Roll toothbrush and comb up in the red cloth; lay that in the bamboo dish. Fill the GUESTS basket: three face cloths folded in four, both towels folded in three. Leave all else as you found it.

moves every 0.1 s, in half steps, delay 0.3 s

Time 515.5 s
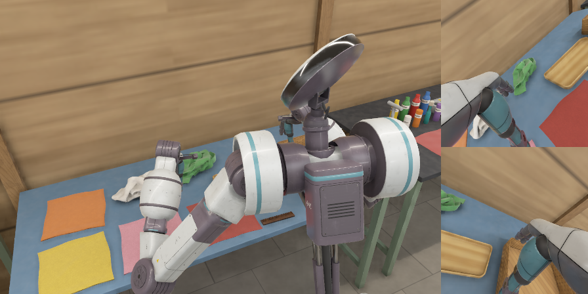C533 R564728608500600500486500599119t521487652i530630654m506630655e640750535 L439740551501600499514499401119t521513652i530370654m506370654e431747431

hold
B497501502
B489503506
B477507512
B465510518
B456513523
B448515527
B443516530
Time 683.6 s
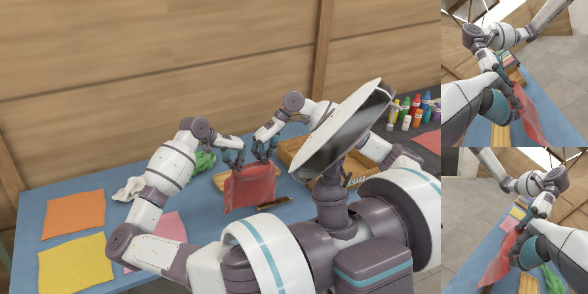C533 R529706537494600498408493462000t520551654i531564655m506562654e648695508 L501707525513599506409514461000t520451653i535439654m503439655e420707428

R476502451 L475504452
R476504451 L475502452
R478504451 L476502451
R478504451 L479504452e474494455
R480506450 L479504452
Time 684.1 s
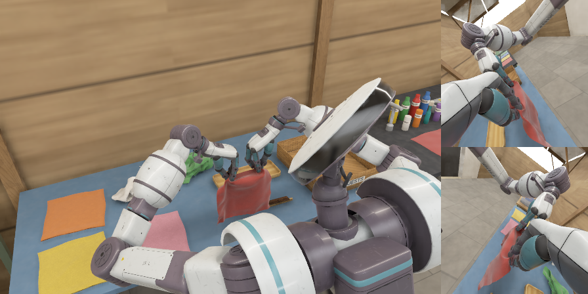C533 R522706524494600498408494461000t520551654i531564655m506562654e647697508 L494707512513599506409514461000t520451653i535439654m503439655e413708416

R479506448 L480506450
R482508449 L482508449
R485514450 L484512453498500501500
R490526457 L489524459
R492536466 L490534467
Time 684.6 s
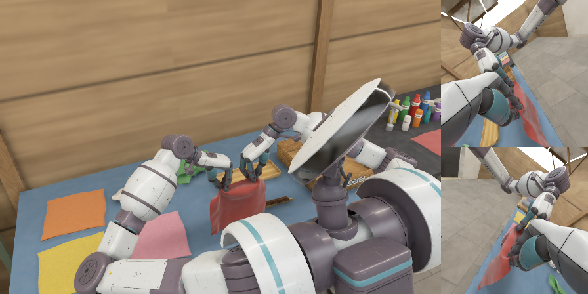C533 R516707510494600498408493461000t520551654i531564655m506562654e644699508 L488709498513599506409514461000t520451653i535439654m503439655e406708403

R493542488 L491542489
R489542509 L489542514
R487538530e495510498 L485538531
R485534540e489506500 L485532540
R484532542e485508500 L483530540
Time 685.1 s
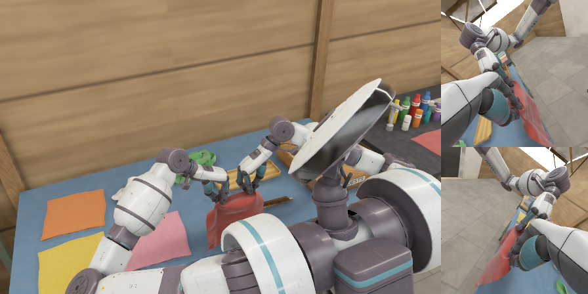C533 R514716503494600498408493461000t520551654i531564655m506562654e643704507 L485717491513599506409514461000t520451653i535439654m503439655e403710391

R485532540e485510500 L482530539
R484534538e485512500 L484534538
R483536536e485512500 L484534538
R486536537 L483536536
R486536537 L483536536
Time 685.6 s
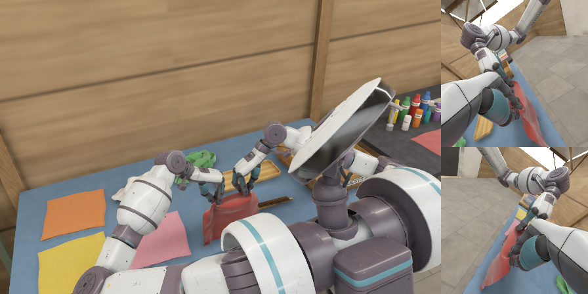C533 R509725513494600497408493461000t520551654i531564655m506562654e640707506 L481726501513599505409514461000t520451653i535439654m503439655e406714394

R485534535 L483536536
R485534535 L483534536
R486534537 L485534535
R486536537 L485536535
R486536537 L486536537
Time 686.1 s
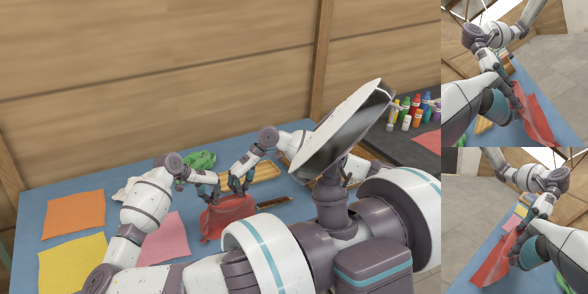C533 R505735523494600497408493461000t520551654i531564655m506562654e635710507 L476736511513599505409514461000t520451653i535439654m503439655e409717399

R486538537 L483536536
R485538535 L483536536
R485536535 L485536535
R487536536 L483534536
R485536535 L483534536
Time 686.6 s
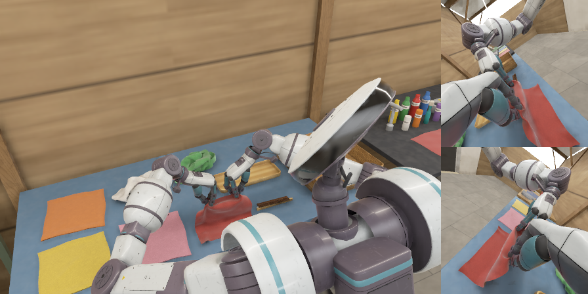C533 R500745533494600497408493461000t520551654i531564655m506562654e628713507 L472746521513599505409514461000t520451653i535439654m503439655e414720405

R485536535 L485536535
R486534537 L485536535
R486536537e476500504 L483536536
R485536535 L483536536
R485536535 L485538535
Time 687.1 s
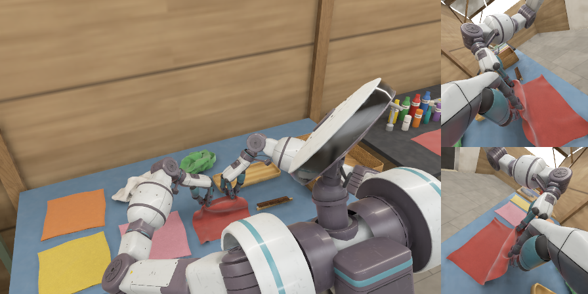C533 R496755543494600497408493461000t520551654i531564655m506562654e621716507 L468756531513599505409514462000t520451653i535439654m503439655e419722412

R487534536 L485536535e517496528
R486532532 L486532532e517494528
R489530529 L487528530e515496524
R492524521 L492524521
R496518515 L493518514
